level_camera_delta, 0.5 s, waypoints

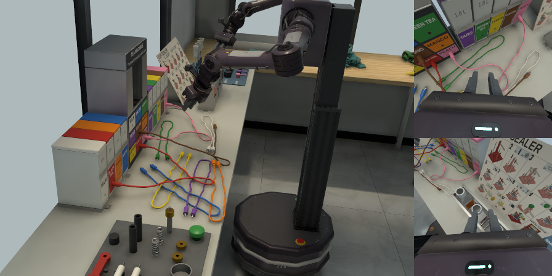R 74 605 2254, -50 74 -44, -67 0 75, 24. L -45 678 1682, -39 84 37, 70 0 72, 24. Base. Camera 1620, 2 44 90, 100 -5 0

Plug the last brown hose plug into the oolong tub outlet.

R500501501 L611531655504563502500 B500500500
